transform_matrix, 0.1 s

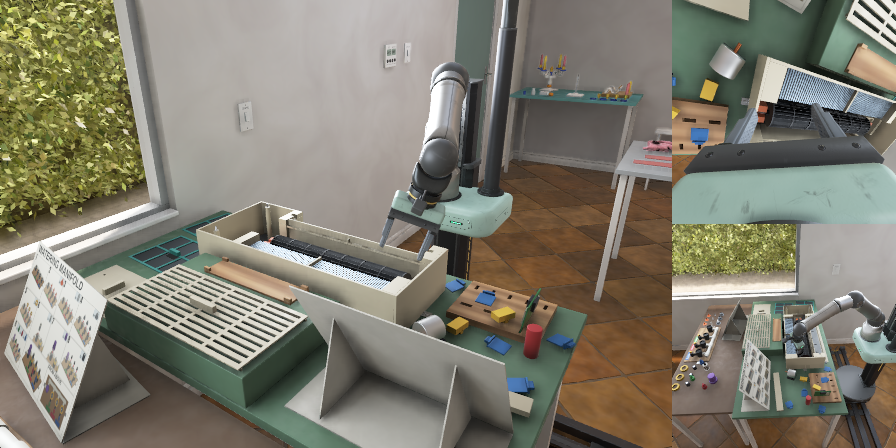R 642 186 202, 8 -30 -95, 38 -87 31, 78. Base. Camera 1524 642 688, -74 -54 -40, -58 82 -2
matrix: 0.921 0.383 0.078 0.642 0.388 -0.871 -0.301 0.186 -0.048 0.307 -0.951 0.202; gripper: 0.078
base: 0.000 0.000 0.000

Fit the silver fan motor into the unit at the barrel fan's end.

matrix: 0.981 0.161 0.105 0.656 0.182 -0.954 -0.237 0.234 0.062 0.252 -0.966 0.199
